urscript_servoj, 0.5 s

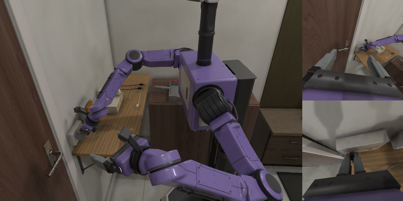R joints 97 2 57 68 51 65 72, 664 -2 81, 59 -9 -80, -15 -99 0, 14. L joints 142 120 69 115 105 79 -61, 432 420 391, 70 -66 -28, -68 -74 4, 94. Torso joints 816. Base. Camera 323 887 839, -3 -84 -54, -100 6 -4
servoj([1.6931, 0.0304, 0.9952, 1.1823, 0.8940, 1.1321, 1.2542]) # right
rq_move(218) # right
servoj([2.4858, 2.0881, 1.2049, 2.0099, 1.8353, 1.3742, -1.0695]) # left
rq_move(0) # left
set_torso([0.816])
set_base([0.000, 0.000, 0.0000])

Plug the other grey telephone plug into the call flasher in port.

servoj([1.7004, 0.0328, 0.9952, 1.1980, 0.8921, 1.1389, 1.2609]) # right
rq_move(169) # right
set_base([0.000, 0.000, 0.0001])
